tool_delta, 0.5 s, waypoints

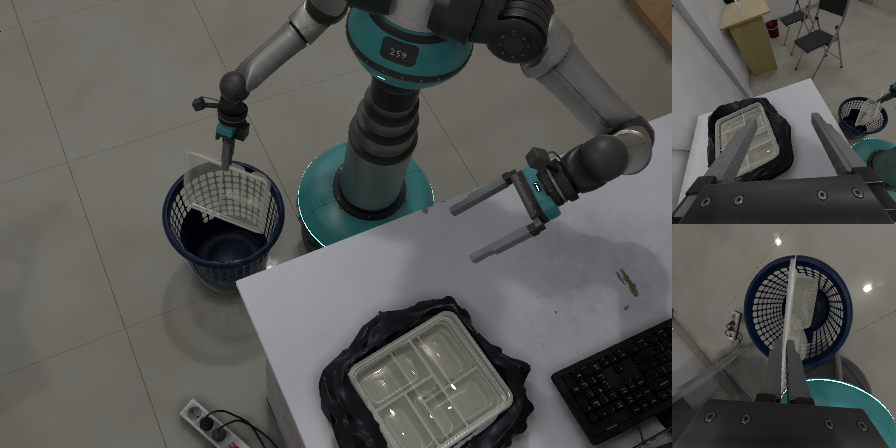R -144 1485 892, -11 94 -31, 34 33 88, 5. L 290 977 481, -76 58 -28, -24 14 96, 80. Camera 1985, 7 89 44, 100 -8 0

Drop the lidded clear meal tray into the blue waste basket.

R501511560493500500495 L500500500
